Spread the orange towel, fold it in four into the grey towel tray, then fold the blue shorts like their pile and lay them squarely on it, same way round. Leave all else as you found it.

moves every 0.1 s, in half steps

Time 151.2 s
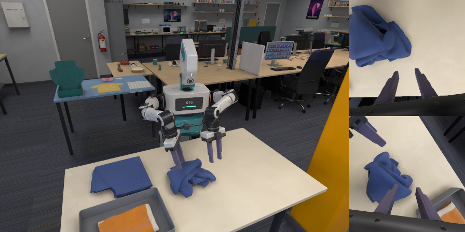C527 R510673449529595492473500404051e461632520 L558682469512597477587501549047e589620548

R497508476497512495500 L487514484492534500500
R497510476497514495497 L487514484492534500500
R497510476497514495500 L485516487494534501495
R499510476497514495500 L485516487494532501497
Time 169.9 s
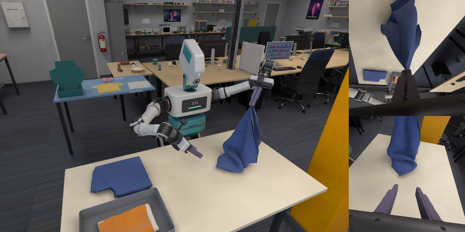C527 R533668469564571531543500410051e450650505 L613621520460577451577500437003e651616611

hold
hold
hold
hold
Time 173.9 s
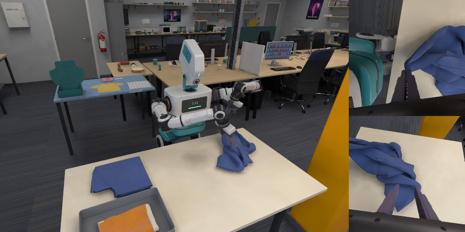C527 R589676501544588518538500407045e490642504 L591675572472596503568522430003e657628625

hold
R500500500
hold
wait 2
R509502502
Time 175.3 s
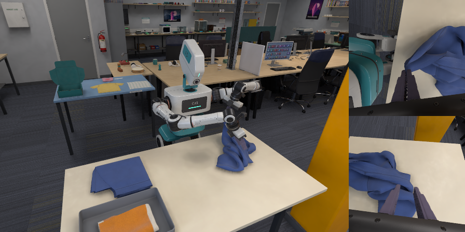C527 R607683504546587518530503405039e504644508 L591675572472596503568522430003e657628624

R543524510504508497500
R538528508504508497500
R538530508502506498500
R539532510500504500500
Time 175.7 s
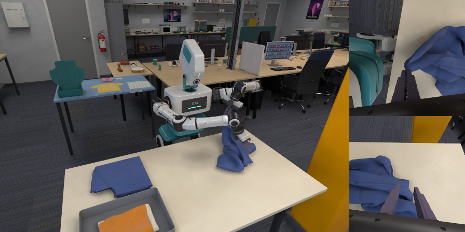C527 R615688506548586517526505404039e510646511 L591675572472596503568522430003e657628624

R539532510500502500500
R537538509
R535542509500500498497
R530544508
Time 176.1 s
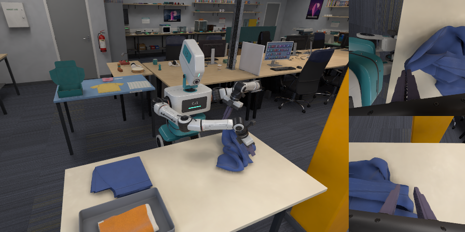C527 R624698508549586517525505403039e518650516 L591675572472596503568522430003e657628624

R526544507
R517546505
R511546502
R502544502
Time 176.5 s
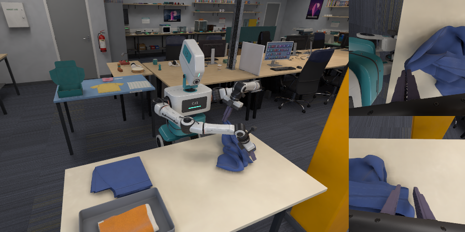C527 R627708509549586517525505403036e522654519 L591675572472596503568522430003e657628624

R500538502
R498530502
R500520500
R500512500
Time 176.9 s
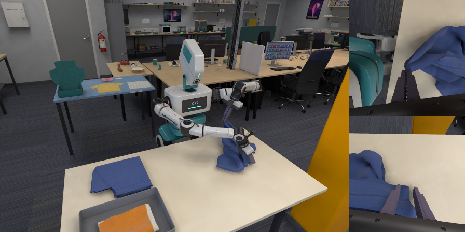C527 R627714509549586517525505403036e522658519 L591675572472596503568522430003e657628624

hold
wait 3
R500500500
R500504500
R500508500
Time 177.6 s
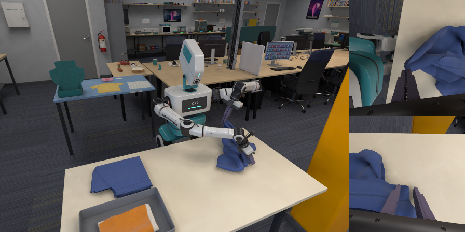C527 R627715510549586517525505403036e522658519 L591675572472596503568522430003e657628624

R500508500
R500508500
R500508502
R500508502
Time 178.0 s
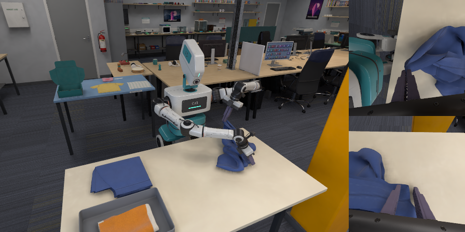C527 R627717510549586517525505403036e522659519 L591675572472596503568522430003e657628624

R500510500
hold
R500508500500502502500
hold
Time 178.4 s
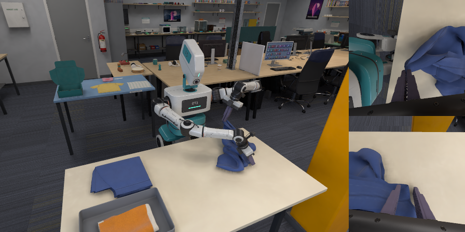C527 R627717510549585517525505403036e522659519 L591675572472596503568522430003e657628624

R500500500500500500500
hold
hold
R500502500
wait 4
R500504500498500500500
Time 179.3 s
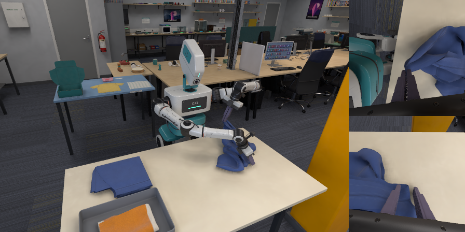C527 R627717510549585517525506403036e522659519 L591675572472596503568522430003e657628624

hold
hold
R500504500500500502494
hold
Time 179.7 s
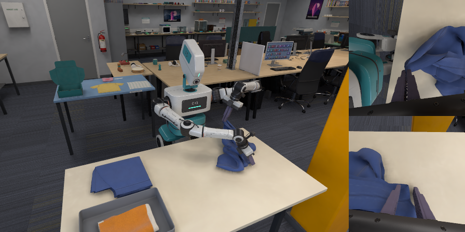C527 R627717510549586517525505403036e522659519 L591675572472596503568522430003e657628624

hold
R500504500
R500504500500500500491
hold
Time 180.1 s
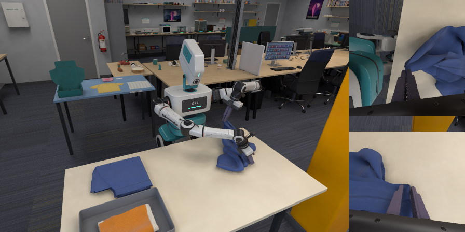C527 R627717510548586517525506403022e522659520 L591675572472596503568522430003e657628624

R500504500498500500496
hold
R500506500
hold
